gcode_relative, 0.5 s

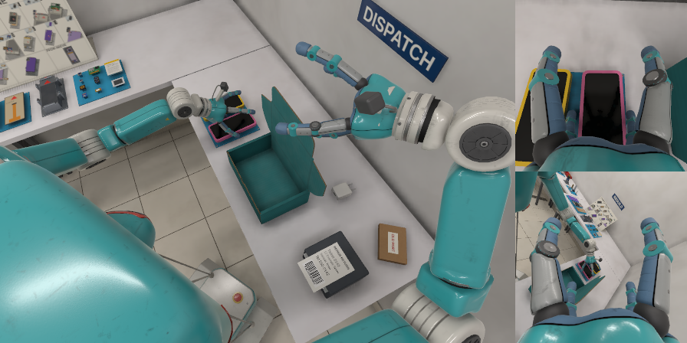R 424 -152 488, -3 98 -21, 100 2 -4, 126, tips 0 -73 123, 72 0 123, 0 72 123, -72 0 123. L 624 188 64, 67 -36 -64, 7 -83 55, 126, tips 0 73 123, 73 0 123, 0 -73 123, -73 0 123. Base. Camera 139 -277 792, 39 33 -86, 56 -82 -6

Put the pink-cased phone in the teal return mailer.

T2 G91 G1 X-0.3 Y-0.2 Z-2.6
